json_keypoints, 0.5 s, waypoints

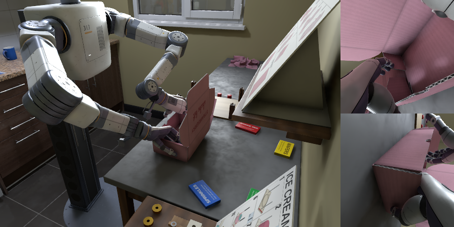R 495 -137 32, 75 -13 -65, 14 99 -3, 6, tips 13 37 123, 21 58 124, 4 58 124, -13 58 121, -27 57 109. L 458 67 70, 1 57 -82, -100 -3 -3, 96, tips 15 20 119, 21 -117 116, 6 -117 118, -13 -115 117, -28 -110 98. Base. Camera 713 -860 602, -27 84 -47, 95 30 -2
{"right": {"points": [404.9, -121.4, 109.7, 493.0, -149.9, 32.3, 496.8, -124.1, 31.5], "thumb": [13.3, 36.8, 123.4], "index": [20.5, 58.2, 124.3], "middle": [3.7, 57.6, 124.4], "ring": [-12.6, 57.9, 121.1], "little": [-27.1, 57.3, 109.4]}, "left": {"points": [456.5, -1.6, 168.6, 399.7, 65.4, 68.4, 515.6, 68.4, 71.8], "thumb": [14.9, 20.1, 119.3], "index": [21.3, -117.2, 116.1], "middle": [5.6, -117.1, 118.3], "ring": [-12.9, -114.9, 116.6], "little": [-27.6, -110.0, 98.4]}, "base": [0.0, 0.0, 0.000]}

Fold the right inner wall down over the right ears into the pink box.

{"right": {"points": [403.1, -123.0, 102.3, 494.0, -149.0, 27.7, 496.8, -128.7, 26.9], "thumb": [16.1, 45.6, 120.6], "index": [20.5, 56.0, 123.5], "middle": [4.1, 56.6, 123.8], "ring": [-12.5, 58.5, 121.2], "little": [-27.7, 57.3, 109.2]}, "left": {"points": [458.7, -1.8, 203.6, 403.0, 65.3, 102.8, 518.8, 68.5, 107.6], "thumb": [14.9, 20.1, 118.8], "index": [14.7, -113.7, 118.9], "middle": [9.9, -121.3, 118.3], "ring": [-12.8, -115.0, 116.5], "little": [-28.4, -111.8, 97.2]}, "base": [0.0, 0.2, 0.000]}
